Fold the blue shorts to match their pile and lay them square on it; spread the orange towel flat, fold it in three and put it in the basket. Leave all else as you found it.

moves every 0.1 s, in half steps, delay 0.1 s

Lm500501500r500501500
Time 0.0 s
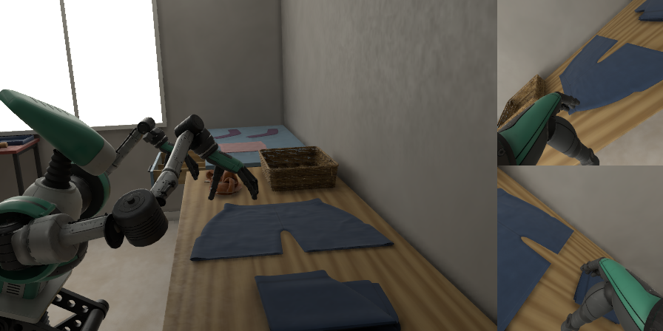C514 R484599559499600500600501504096t515488623i521606624m504606625r487607622l472604602e439586483 L433612662501600500400501495096t515512623i521394624m504394625r487393622l472396602e348621671

R497500492t500506501i500494501m500494500r500494500l500496502 L504500493t500494501i500506501m500506500r500506500l500504502
R491500480t500511501i500489501m500488500r500488500l500491504 L513500482t500489501i500511501m500512500r500512500l500509504
R484502462t500511501i500488501m500488500r500488500e488488452 L524502464t500488501i500512501m500512500r500512500
R478502445t500512500i500488500m500488500r500488500l500496502 L534502449t500487500i500512500m500512500r500512500l500504502
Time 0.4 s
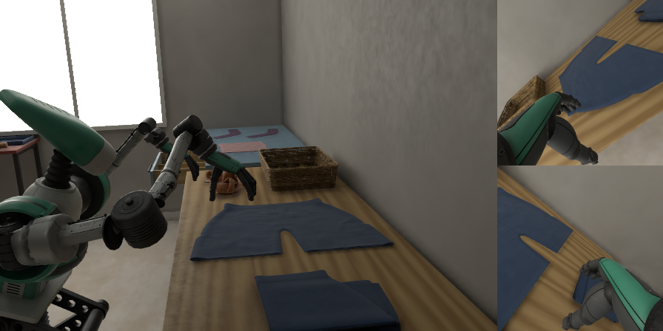C514 R483599556499600500600501504082t515498624i521594626m504595625r488596622l472596606e438585479 L436613659500600500400500495081t515502624i521405626m504405625r488405622l472404606e349620672

R474502429t500512500i500489500m500488500r500488500l501494503 L542504437t500488500i500511500m500512500r500512500l501506503
R470504425t500512500i500490500m500488500r500488500l501489503 L549504430t500488500i500510500m500512500r500512500l501511503
R468506421t500505500i500499500m500499500r500495500 L552506427t500495500i500501500m500501500r500505500
R468504418t501516499i500493500m500497500r500496500l500492500 L553504426t501484499i500507500m500503500r500504500l500508500
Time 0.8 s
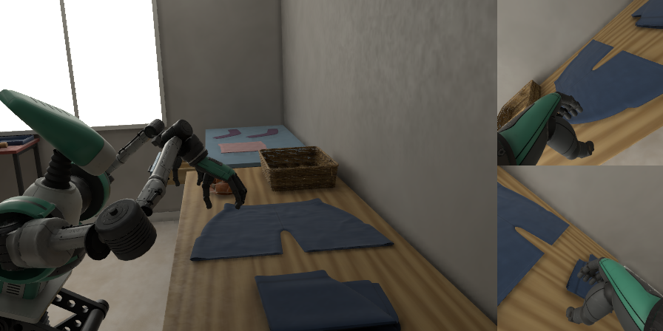C514 R478600543500600500600500504057t515511624i521583626m504583625r488582622l473587609e435586467 L444614647500600500400500495056t515489624i521417626m504418625r488418622l473413609e354614674

R468504418t500503500i500496500m500496500l500497500 L550504426t500498500i500504500m500503500l500503500
R470504420t500507499i500494499l500498500 L550504426t500492499i500506499m500505499l500502500
R470504420t499496500i500500499m500498500 L552504425t499505500i500500499m500502500
R468504418i500501500 L553504426i500499500
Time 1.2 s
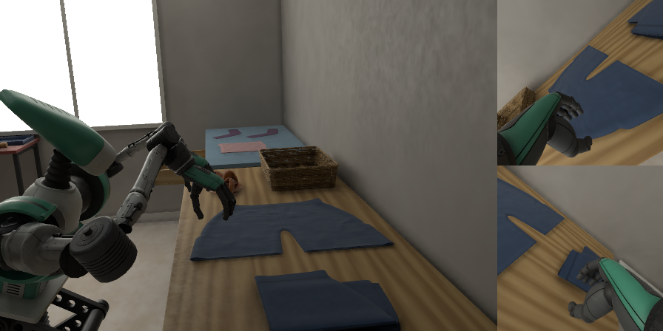C514 R471601524500600500600500504045t515518624i521578625m504579625r488580622l473582609e426590448 L456615630500600500400500496044t515481624i521422625m504421625r488420622l473418609e367597675

R468504418 L553504426
R467504420500498500500t500498500 L552504427e566436478
R470504425 L549504430e566442473
R473504431 L545504435e563452470
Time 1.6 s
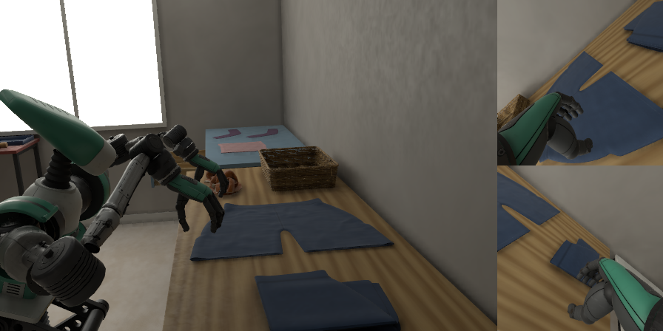C514 R464603507500600500600500505050t515515624i521579625m504579625r488580622l473582609e413593435 L467616615500600500400500496050t515486624i521421625m504420625r488420622l473418609e380583671

R478502442 L538502447e551466474
R483502455 L528502460500498500500
R490500473 L517500477
L506500491
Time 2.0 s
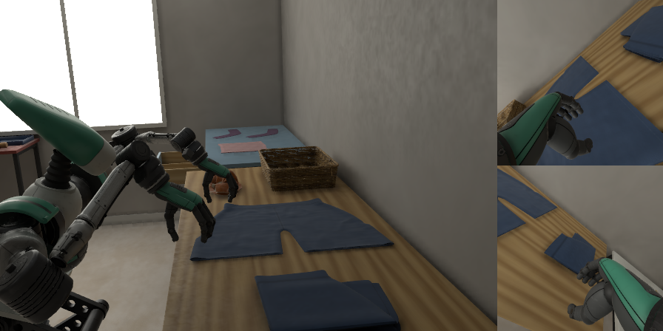C514 R461603498500600500600500505050t515514624i521579625m504580625r488580622l473582609e404595428 L473617606499600500400499495050t515486624i521421625m504420625r488420622l473418609e389577666

hold
hold
hold
hold
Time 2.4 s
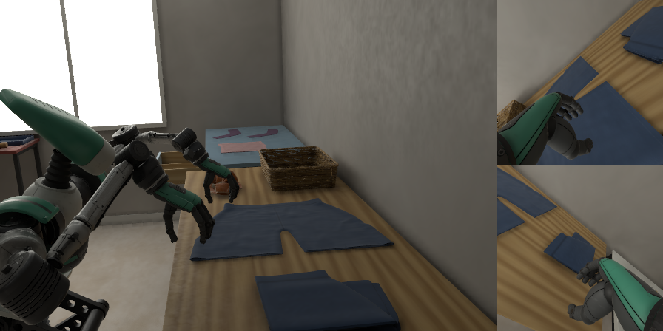C514 R461603498500600500600500505050t515514624i521579625m504579625r488580622l473582609e404595428 L473617606500600500400500495050t515486624i521421625m504420625r488420622l473418609e389577667

B500501500
B500506500
B500515500
L500500503 B500526500
R499498507 B500537499
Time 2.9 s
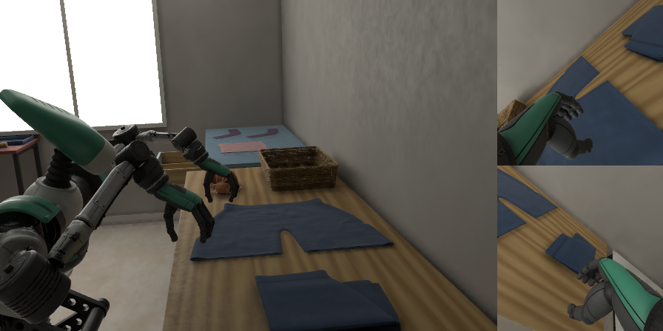C514 R461603500500600501600500505050t515514624i521579625m504580625r488580622l473582609e404595431 L473617609500600500400500495050t515486624i521421625m504420625r488420622l473418609e389577669

B500546499
B500553499
B500559500
B500564499
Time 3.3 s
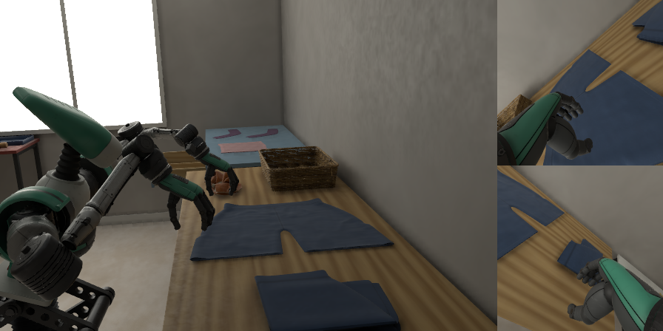C514 R459603523500600500600500505050t515514624i521579625m504579625r488580622l473582609e402595455 L472617632500600500400500495050t515486624i521421625m504420625r488420622l473418609e388577693

B500567499
B500567499
B500567500
B500564499
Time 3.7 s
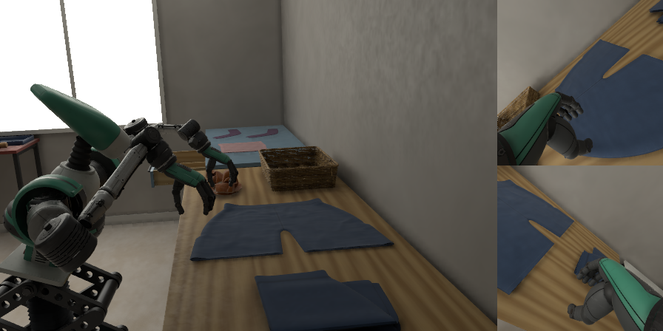C514 R458603548500600500600500504050t515514624i521579625m504580625r488580622l473582609e401595475 L471617656500600500400500495050t515486624i521421625m504420625r488420622l473418609e388577713

B500560499
B500554499
B500547500
B500539500
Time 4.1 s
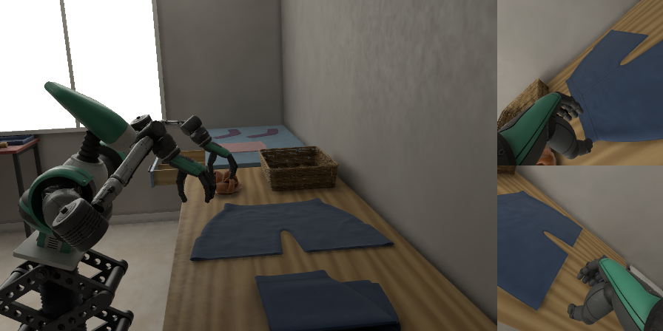C514 R457603574500600500600500504050t515514624i521579625m504579625r488580622l473582609e400595505 L470617682500600500400500496050t515486624i521421625m504420625r488420622l473418609e387577743

B500529500
B500518499
B500508500
hold
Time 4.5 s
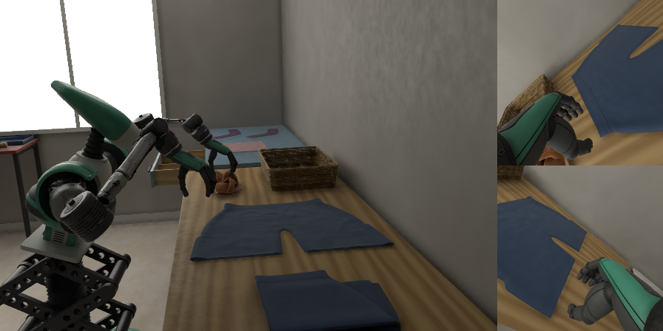C514 R457603583500600500600500504050t515514624i521579625m504579625r488580622l473582609e399595513 L470617691500600499400500496050t515486624i521421625m504420625r488420622l473418609e387577751

hold
hold
hold
hold
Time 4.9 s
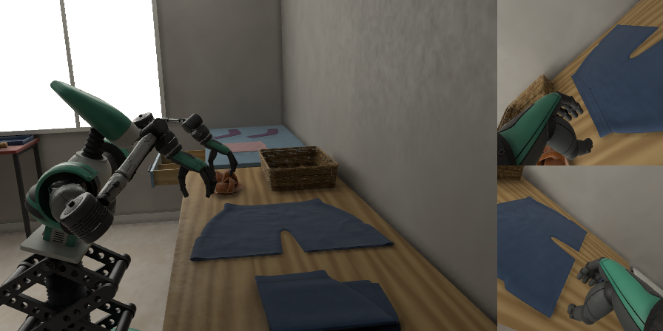C514 R457603582500600500600500504050t515514624i521579625m504579625r488580622l473582609e400595513 L470617690500600500400500496050t515486624i521421625m504420625r488420622l473418609e387577752

hold
hold
R500514500t500503500i500497500m500497500r500497500l500497500 L503510500t500497500i500503500m500503500r500503500l500503500
R500532500t501508500i500496500m500498500 L507522499t501495500m500501500
R500554503500498500500t500502500i500498500m500498500r500498500l500498500 L511536497500498500500t501485498i500508499m500504499
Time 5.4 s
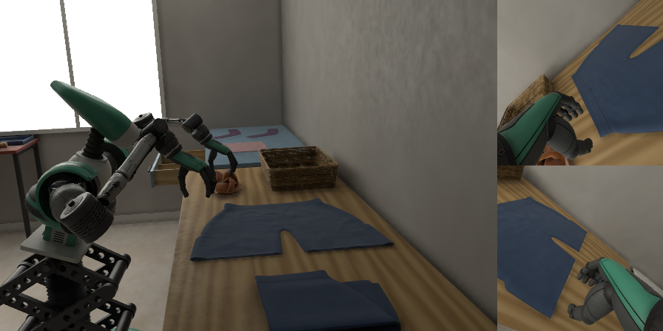C514 R457605582500600500600500504047t515516624i521578625m504578625r488579622l473580609e398596513 L470618691500600500400500496047t515484624i521422625m504422625r488422622l473420609e387577752

R501566501t500508499i500495499m500497499r500499500 L516544496t500497500i500502500m500502500
R501580501500498500500t500498500i500501500m500499500 L517554497t500504500i500499500m500501500
R501588501500498500500i500501500 L520558497500498500500
R500594503 L523560497
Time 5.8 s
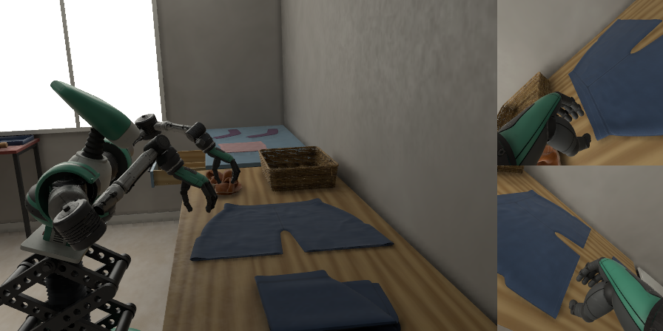C514 R457617583500600500600500505038t515521624i521574625m504576625r488577622l473579609e395599511 L473627690499600500400499495039t515479624i521425625m504424625r488423622l473421609e389578751

R500592503500498500500 L523562497501498499500
R500586503 L517558497501498499500
R500576503501498499500 L516550498e518516496
R501560501501498499500 L513538498499498499500
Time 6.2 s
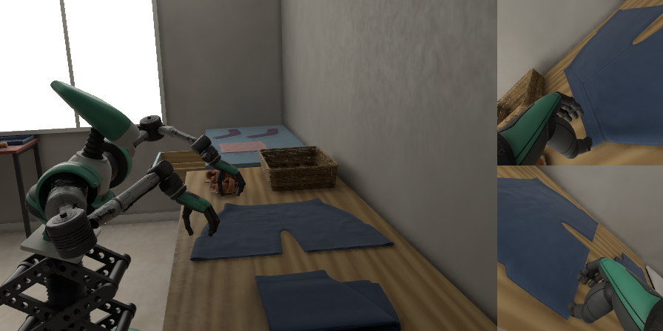C514 R457638583499600500600501507044t515518624i521576625m504576625r488577622l473579609e390604509 L478641689499600500400499493044t515483624i521424625m504424625r488423622l473421609e395581749

R500542500 L510528499
R500522500 L504514499
hold
hold
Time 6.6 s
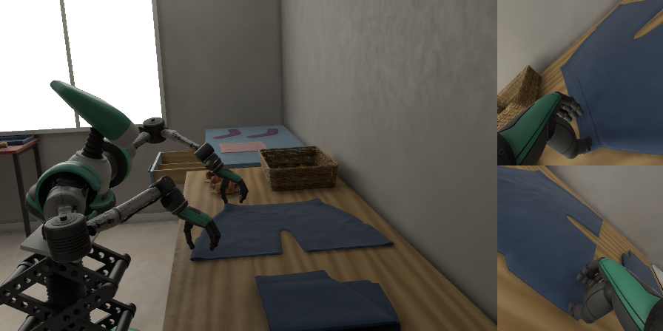C514 R458646583500600500600500507044t515518624i521576625m504576625r488577622l473579609e389605508 L480646689500600500400500493044t515483624i521424625m504424625r488423622l473421609e396582748

hold
L500500500
hold
R500502500 L500502500
R500506500 L500504500
R500510500 L499510501
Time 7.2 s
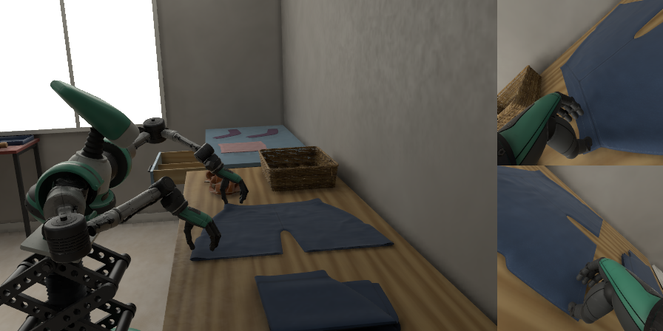C514 R458646583500600500600500507044t515518624i521576625m504576625r488577622l473579609e389605508 L480646689500600500400500493044t515483624i521424625m504424625r488423622l473421609e396582748

R500512500 L499512501
R501512501 L497514500
R501512501 L499512499
R500510500 L500510500501498499500
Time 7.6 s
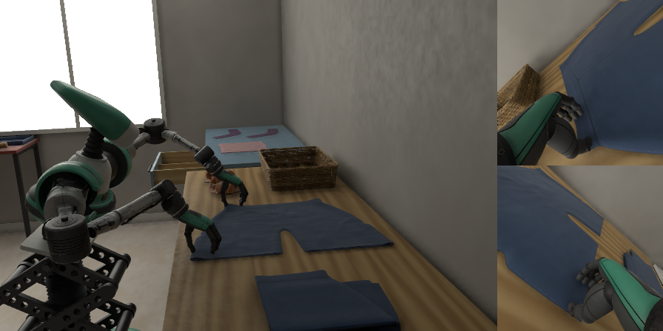C514 R458649584500600500600500507044t515518624i521576625m504576625r488577622l473579609e389606508 L479649689500600500400500493044t515483624i521424625m504424625r488423622l473421609e396582749

R500508500 L500508500
L499504499500500500500
hold
hold
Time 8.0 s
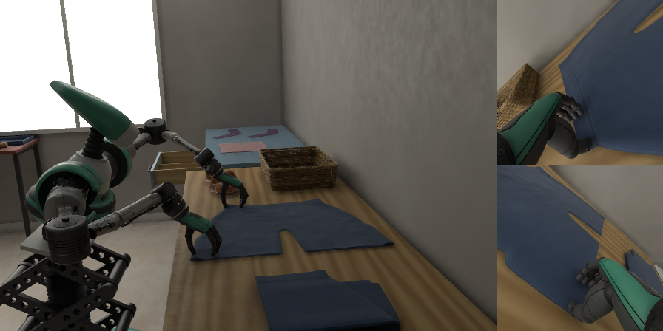C514 R458650584500600500600500507044t515518624i521576625m504576625r488577622l473579609e389606508 L479650689500600500400500492044t515483624i521424625m504424625r488423622l473421609e397583748

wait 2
R500500500 L500500500
R500504500 L500504500
R500506500 L500506500
R500506500 L500506500
R499506501 L499506501
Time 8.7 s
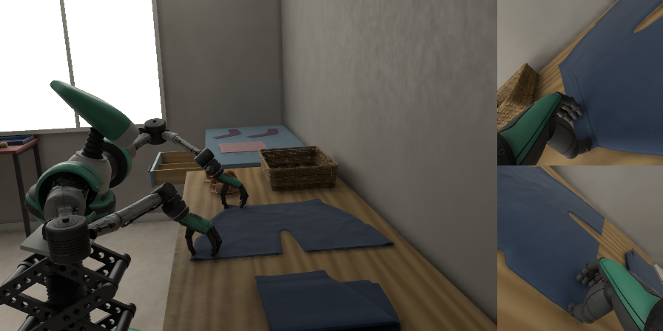C514 R458651584500600500600500507044t515518624i521576625m504576625r488577622l473579609e389607508 L480651689500600500400500492044t515483624i521424625m504424625r488423622l473421609e397583748

R499506501 L499506501
R499508499499498501500 L500508500
R500506500 L500508500
Lt500500501
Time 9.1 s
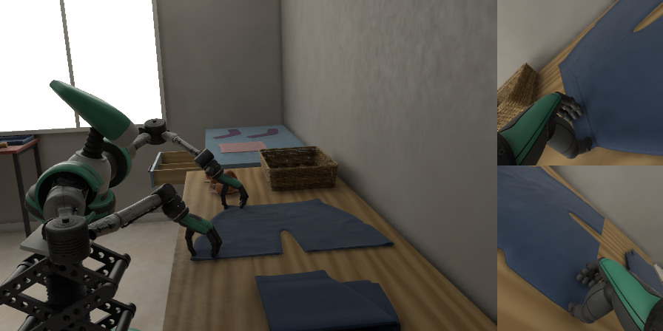C514 R458651584500600500600500508043t515518624i521576625m504576625r488577622l473579609e389607509 L480651689501600500400501492044t515483624i521424625m504424625r488423622l473421609e397583748

hold
Li500499501
Lm500499501
Ri500501501
Rt499499501
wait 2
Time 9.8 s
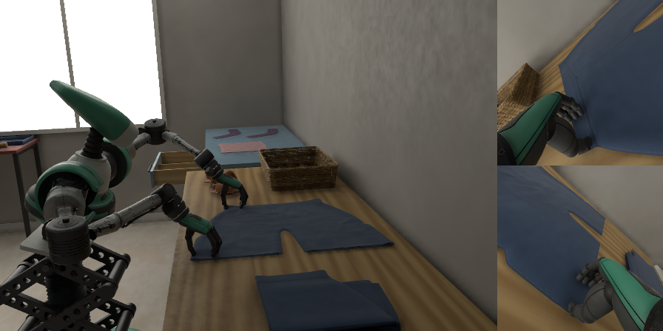C514 R458651584500600500600500508043t515518625i521576626m504576625r488577622l473579609e389607509 L479651689501600500400501492044t515483625i521424626m504424625r488423622l473421609e397583748

Ri501501500
Rt500501500i500498500m500499500r500495500l500495500 Lt500499500i500502500m500501500r500506500l500505500
Rt501514497i500492498m500497499r500493500l500493500 Lt501486497i500508498m500504499r500508500l500508500
Rt502526493i500485497m500493498 Lt502473493i500515497m500507498
R499504499t503533489i500481496m500491498r500496500l500496500 Lt503466489i500519495m500509497
R499504499t502524491i499484496m500491499r500496500l500496500 Li499516496m500508498r500503500l500503500
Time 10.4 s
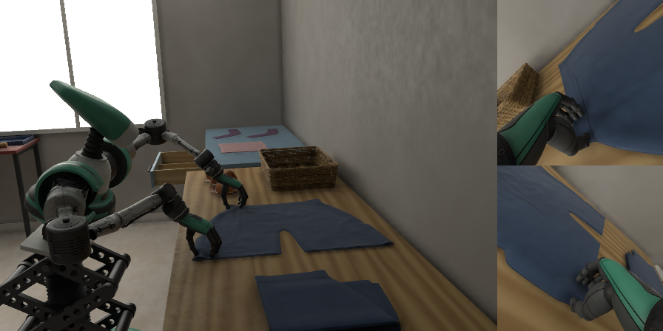C514 R458651584500600500600500508017t516537621i521567624m504571624r488570622l473573609e389607509 L480652689501600500400501492018t516464621i521433624m504430624r488430622l473428609e397583748

Rt501513495i499488497m500493499r500495500l500494500 Lt501487495i499512497m500507499r500505500l500505500
R497504500t500503500i500492498m500495500r500494500l500494500 Lt500495499i500509498m500504500r500506500l500506500
Rt500497503i500495500m500498501r500495500l500495500 L499506501t499500501i500507499m500502501r500505500l500505500
R499506499t499494504i500496500m500500501r500496500l500496500 Lt499503502i500505500m500501501r500504500l500504500
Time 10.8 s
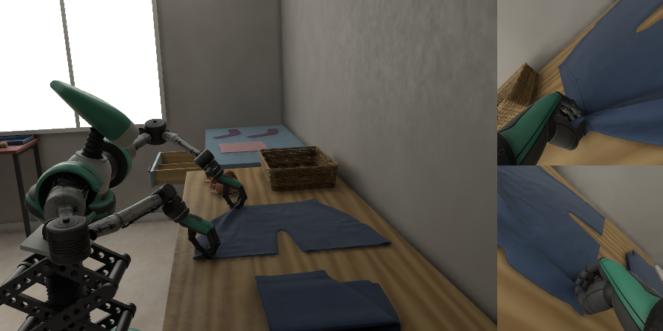C514 R458652584500600500600500508001t517547618i521562624m504564623r488565622l472567609e389607509 L480652689501600500400501492004t517456619i521438623m504436623r488435622l473433609e397583748

Rt499493504i500497500m500500501r500496500l500496500 L499508501t499506503i500503500r500503500l500503500
Rt499493503i500498500 Lt499506503i500502500m500500501r500503500l500503500
Rt500494502i500499501m500500501r500497500l500498500 Lt499506502i500501500
Rr500499500 Lr500501500
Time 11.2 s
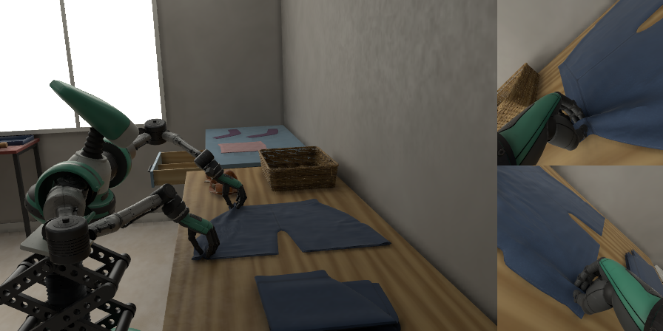C514 R458651584501600500600499508007t516540622i521561624m504563624r488560622l472562609e389607509 L480652689501600500400501492009t516461622i521439624m504437624r488440622l472438609e397583748

Rt500494501i500501500r500502500l500502500 Lt499505502i500499501m500499501r500498500l500498500
R499506499t499493501i500504500m500502500r500506500l500506500 Lt499507502i500497501r500495500l500495500
Rt499493501r500506500l500506500 L499508501m500499501r500494500l500494500
Rt499493502i500504501m500502501 Lt500506501i500496501r500496500
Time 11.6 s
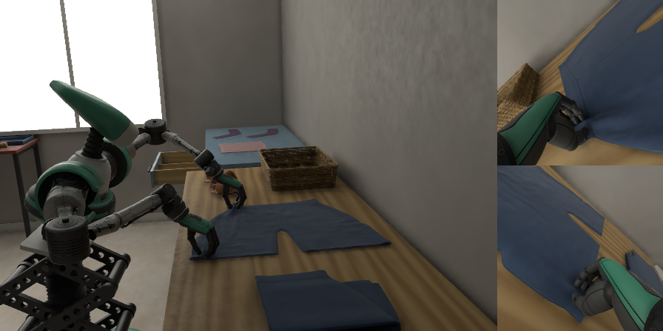C514 R458651584500600500600500508014t516534623i521562625m504564625r488563622l472565609e389607509 L480652689501600500400501492014t515466623i521438625m504436625r488437622l472435609e397583748

R500506500t499494502i500504501 L499508501t500506501i500496501m500498501
Rt500497501i500501501m500500501r500497500l500496500 Lt500502501i500498501m500499501r500504500l500504500
R500506500t501511497i500495499m500497499r500494500l500494500 Lt501489497i500504499m500502499r500506500l500506500
Rt502523492i500488496m500494498 Lt502477492i500511496m500506498
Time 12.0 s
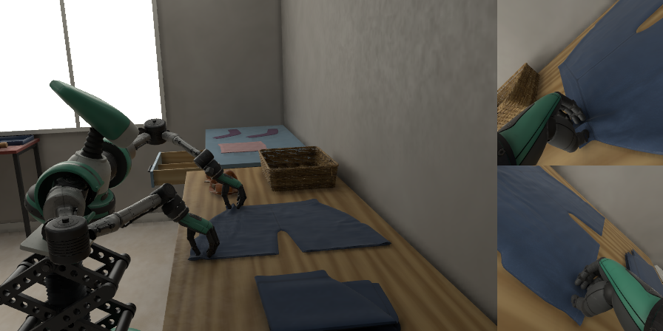C514 R458651584500600500600500508017t515532624i521563625m504564625r488563622l472565609e389607509 L479651689501600500400501492018t515469624i521437625m504436625r488437622l472435609e397583748

Rt503529487i499484494m500492497 Lt503470487i499515494m500508497r500503500
Rt503521490i499487495m500493498r500498500l500499500 L499506501i499513495l500501500
Rt503519490i499487495l500499500 Li499513495m500506498r500501500l500501500
Rt503520490i500486495l500498500 Lt503478489i500514495r500501500l500502500
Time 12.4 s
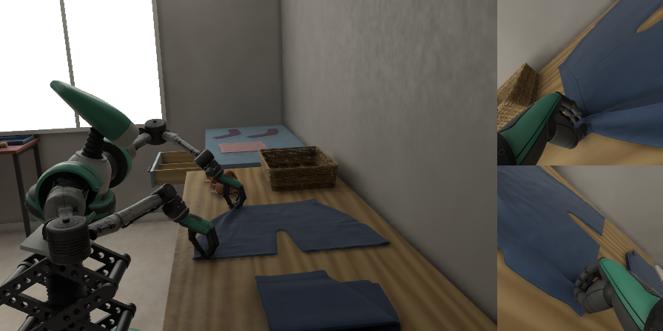C514 R458651584500600500600500508000t516544620i520559624m504560624r488558622l472561609e389607509 L480652689501600500400501492003t516458621i520440624m504439624r488441622l472439609e397583748

R499506499m501493498r500498500 Li500515495m500506498r500502500
Rt503521490i500485495l500498500 L499508501t503478489m500507498
Rt503521489i499484494m500492497r500498500 Lt502477489l500501500
Rl501498500 Li499516495r500501500l500501500
Rt503522489m500491497 Li499516494m501507497r500501500l500502500
Rr500499500 Lt503476488i499517494m501508497r500502500
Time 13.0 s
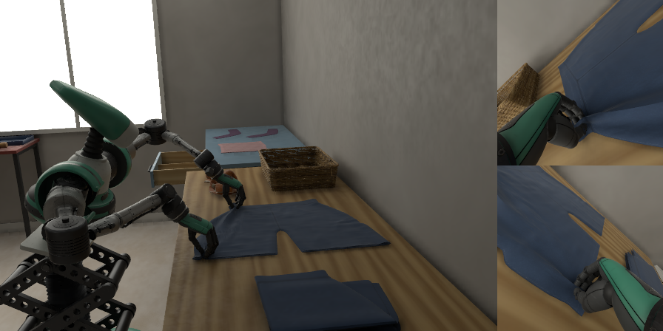C514 R458651584500600500600500508000t516545621i521559624m504560625r488556622l473557609e389607509 L480652689501600500400501492003t516458622i520440625m504440624r488443622l472442609e397583748

hold
Ri499483494r500499500
R500502500 L500506503
R504492501t503523488r500499499l500499500 L501498501m500508497
R510476501i498483493m500491496r500498499 L503488503i500517493
R516458501t503524488m500491496 L506476503500498503500t503475487i500518493r500501500l500501500
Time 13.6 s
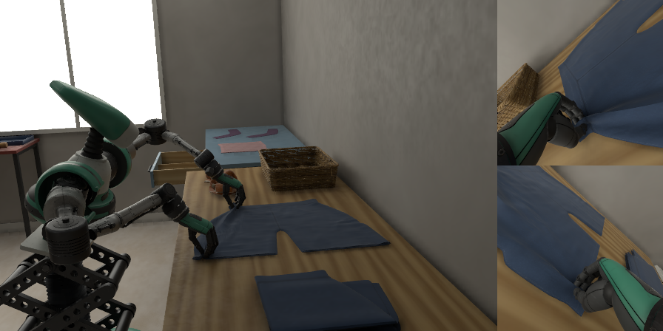C514 R459650584500600500600500508000t516545621i522558625m504559625r488555621l473556609e390607509 L480651689500600500400500492002t516458622i520440625m504441624r488445622l472443609e397583748

R520448500i499482493r500499500l500499500 L509466503
R524442501 L511462500
R528440503m501492497 L514464500
R533438504i497481492m501492497r500499500l500499500 L516468501t502474487
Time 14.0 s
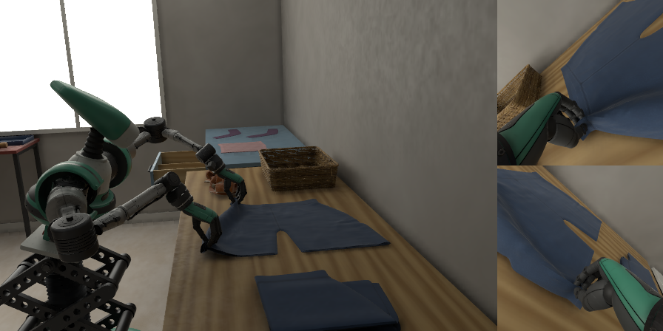C514 R463640584500600500600500508000t516547621i523559626m503557624r488553621l473555609e395605511 L482644689500600500400500491002t517458622i522441625m504441624r488445622l472444609e398580747

R535440504t503522488 L517472503m500508497
R537442503l500499500 L517472503
R540444503 L520472503r500501500l501501500
R540446503 L520474503t502474487i498519493
